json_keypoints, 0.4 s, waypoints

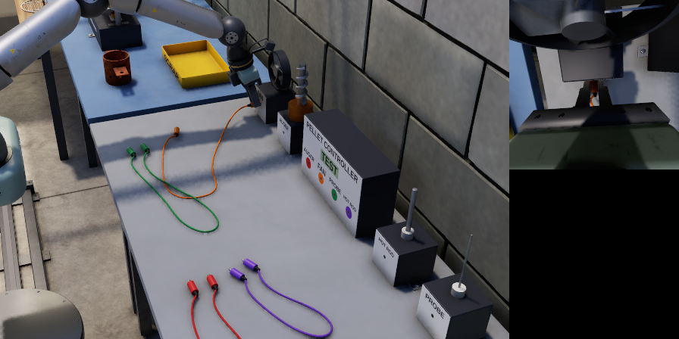R 774 21 57, 30 0 -95, 0 -100 0, 14. Base. Camera 188 -1514 925, 30 78 -56, 94 -35 1
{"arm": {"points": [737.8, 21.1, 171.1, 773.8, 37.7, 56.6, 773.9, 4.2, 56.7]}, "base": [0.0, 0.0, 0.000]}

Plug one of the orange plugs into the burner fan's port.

{"arm": {"points": [737.6, 19.8, 171.5, 772.6, 46.0, 56.8, 772.8, -5.5, 56.7]}}
